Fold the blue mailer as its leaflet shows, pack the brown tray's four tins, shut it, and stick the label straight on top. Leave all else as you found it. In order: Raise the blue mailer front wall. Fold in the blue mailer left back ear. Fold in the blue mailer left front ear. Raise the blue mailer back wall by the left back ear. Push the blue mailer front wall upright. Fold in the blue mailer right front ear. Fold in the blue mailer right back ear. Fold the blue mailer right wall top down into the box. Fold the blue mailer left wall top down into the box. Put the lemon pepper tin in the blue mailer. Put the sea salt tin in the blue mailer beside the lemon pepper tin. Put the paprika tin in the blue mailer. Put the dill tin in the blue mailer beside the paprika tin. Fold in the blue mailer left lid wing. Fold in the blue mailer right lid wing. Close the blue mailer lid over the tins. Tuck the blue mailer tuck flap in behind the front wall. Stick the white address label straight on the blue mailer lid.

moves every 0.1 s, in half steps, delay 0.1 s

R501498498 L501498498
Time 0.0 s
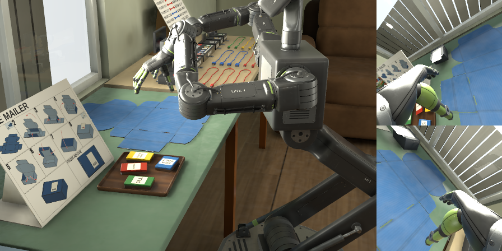C521 R479648770501600500400501495096t515488623i521606624m504606625r487607622l472604602e572591802 L470633677500600500600500504096t515512623i521394624m504394625r487393622l472396602e502622611

R501492498 L501494498
R501482498e500486500 L503482499e499484502
R503466499e502470501 L504468497e499468502
R503454499e502458501 L504454497e499458502
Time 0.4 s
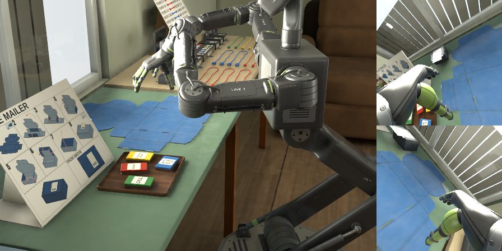C521 R479646770501600500400501495096t515488623i521606624m504606625r487607622l472604602e572590802 L470630677500600500600500504096t515512623i521394624m504394625r487393622l472396602e502620611

R502446496e500454500 L501446498e500452504
R502444496e501454498 L501444498e500448504
R501454498e500460500 L501454498e499456502
R501460498e500462500 L502462496e499462502
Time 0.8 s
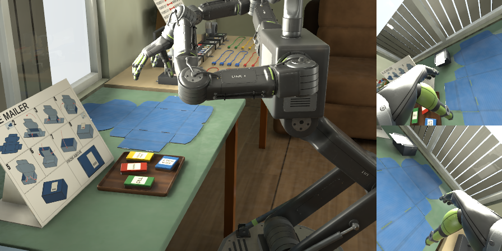C521 R479635770501600500400501495096t515488623i521606624m504606625r487607622l472604602e573581802 L470619677500600500600500504096t515512623i521394624m504394625r487393622l472396602e502610611

R501460498e500464500 L503462499e499462502
R503462499e502466501 L503464499e499464502
R503462499e501466503 L503462499e499464502
R502458496e499460502 L504456497e499460502
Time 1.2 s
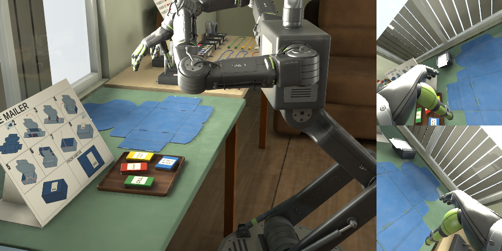C521 R479627770501600500400501495096t515488623i521606624m504606625r487607622l472604602e573573802 L470612677500600500600500504096t515512623i521394624m504394625r487393622l472396602e502602611

R502458496e500458500 L502458496e500458500
R503466499e500462500 L502468496e500464500
R503480499e499476502 L501480498e500478500
L503492499
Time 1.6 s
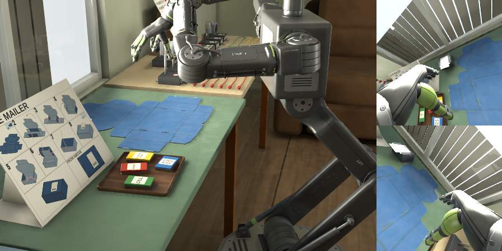C521 R479620770501600500400501495096t515488623i521606624m504606625r487607622l472604602e573564802 L470604677500600500600500504096t515512623i521394624m504394625r487393622l472396602e502594611

hold
hold
hold
hold
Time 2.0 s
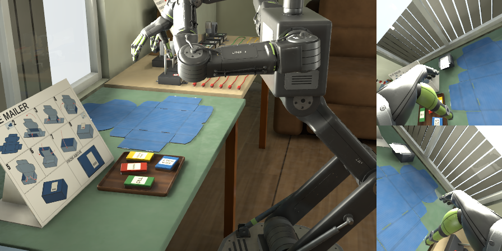C521 R479620770501600500400501495096t515488623i521606624m504606625r487607622l472604602e572563802 L470604677500600500600500504096t515512623i521394624m504394625r487393622l472396602e502593611

B500499495
B499495482
B497490465
B496486450
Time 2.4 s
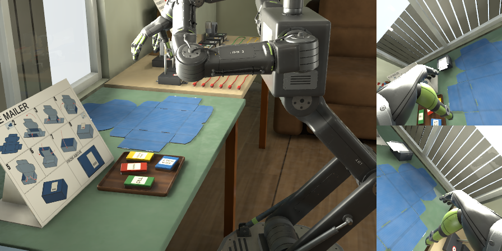C521 R482620775501600500400501498096t515488623i521606624m504606625r487607622l472604602e575563803 L470604682500600500600500501096t515512623i521394624m504394625r487393622l472396602e501593614

B496484439
B495483433
B495483434
B495484440
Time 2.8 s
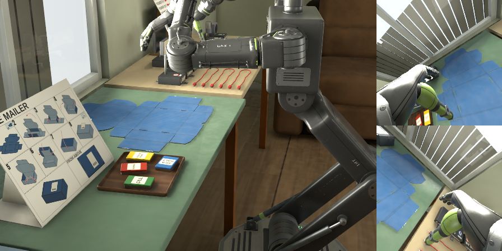C521 R505620800501600499401501517096t515488623i521606624m504606625r487607622l472604602e600563810 L476604711500600500598500482096t515512623i521394624m504394625r487393622l472396602e494593636

B496487451
B498491466
B499496483
hold
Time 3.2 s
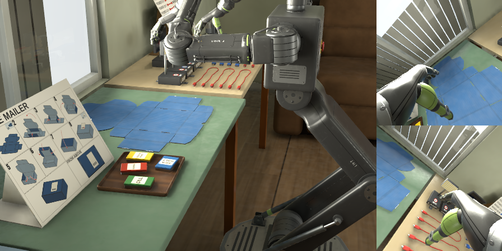C521 R524620815500600499404500529096t515488623i521606624m504606625r487607622l472604602e621563812 L483604731500600500595500470096t515512623i521394624m504394625r487393622l472396602e491593656

hold
hold
hold
hold
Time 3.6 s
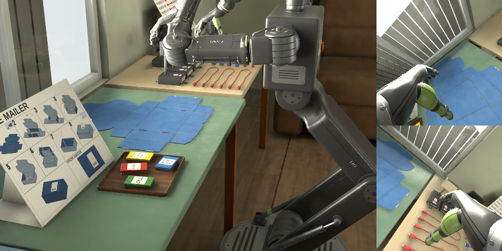C521 R523620814501600500404501529096t515488623i521606624m504606625r487607622l472604602e622563812 L483604730500600500595500470096t515512623i521394624m504394625r487393622l472396602e491593657

hold
hold
hold
hold
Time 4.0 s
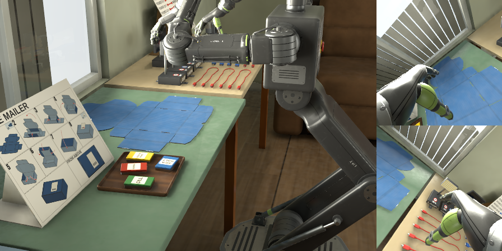C521 R523620815500600499404501529096t515488623i521606624m504606625r487607622l472604602e622563812 L483604730500600500595500470096t515512623i521394624m504394625r487393622l472396602e491593657

Li499500500m500513500r500505501
L503498499i496500500m500539491r500528499l501515506
Li495500500m501556468r501560478l505546502
Li496500500m502545454r502558452l507563477
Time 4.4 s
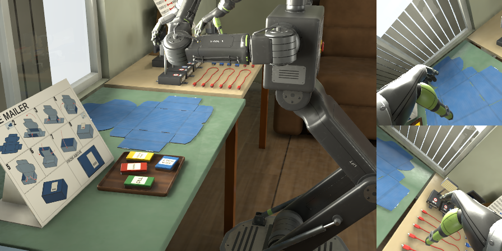C521 R523620815500600499404501529096t515488623i521606624m504606625r487607622l472604602e622563812 L483604730500600500595500470088t515512623i519395624m504423621r487413622l473406607e491593657

Lm502522461r504532448l506546454
Lm501505480r502507468l503517460
Lr500500489l501501482
Lm500500498l500498495
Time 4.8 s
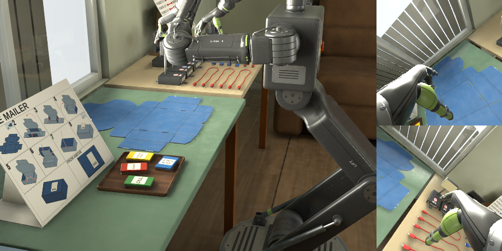C521 R523620815500600500404501529096t515488623i521606624m504606625r487607622l472604602e622563812 L483604730500600500595500470072t515512623i516395624m506456575r490460568l478462564e491593657

R501498498 Lr500500499l500499497
R500500500 Ll500499497
R501504503497500501500e502518505
R499512506496500503500e505532509
R498520508494500504500e503544512
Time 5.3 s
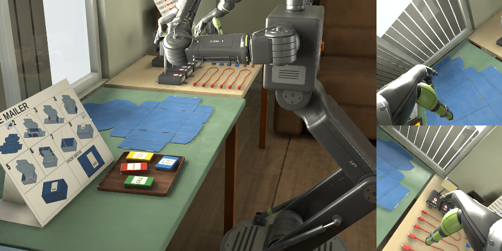C521 R523620815500600499404501529096t515488623i521606624m504606625r487607622l472604602e622564813 L483604730500600500595500470072t515512623i516395624m506456574r490460566l478461560e491593657

R494526508494498504500e502554514
R488534506491496505500e495566515
R482544500489494504500e488578516
R472550493489492504500e477584516
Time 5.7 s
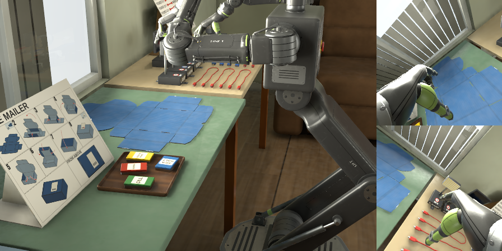C521 R522627817497600493404499528096t515488623i521606624m504606625r487607622l472604602e622575816 L483604730500600500595500470072t515512623i516395624m506456574r490460566l478461560e491593657

R462554482491490505500e467588513
R452560466489486504500e454592509
R442556450492480503500e443588504
R431552436494476504500e428582499
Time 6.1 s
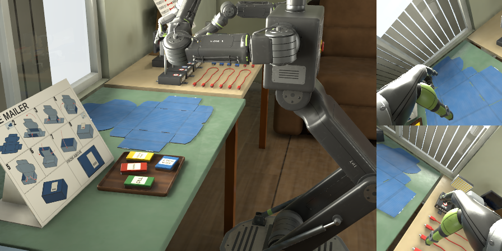C521 R514639813496599484402499520096t515488623i521606624m504606625r487607622l472604602e615595818 L483604730500600500595500470072t515512623i516395624m506456574r490460566l478461560e491593657

R424550422495472502500e418576492
R419542409498468504500e409568486
R417530399502466505500e401556480
R421520392505464504500e399542474
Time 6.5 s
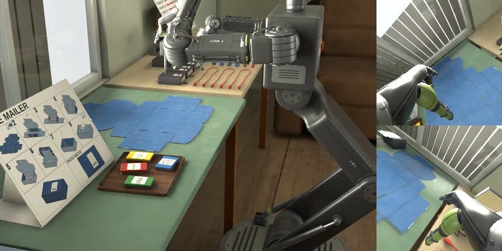C521 R497650797498598480400497499096t515488623i521606624m504606625r487607622l472604602e597611817 L483604730500600500595500470072t515512623i516395624m506456574r490460566l478461560e491593657

R425510387509464504500e397530469
R431502390511464505500e404520465
R438496393513466506500e409510463
R449492403513468506500e418502463
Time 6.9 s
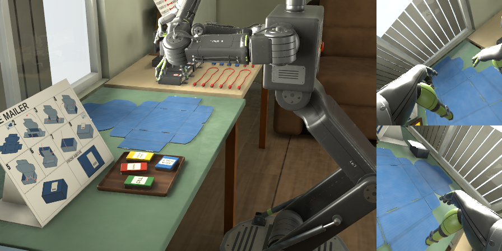C521 R481653774500599484404496472096t515488623i521606624m504606625r487607622l472604602e575618810 L483604730500600500595500470072t515512623i516395624m506456574r490460566l478461560e491593657

R460488412513472506500e430496467
R469488425513478506500e441492470
R476488440511482505500e453492473
R483490457509486504500e466494479
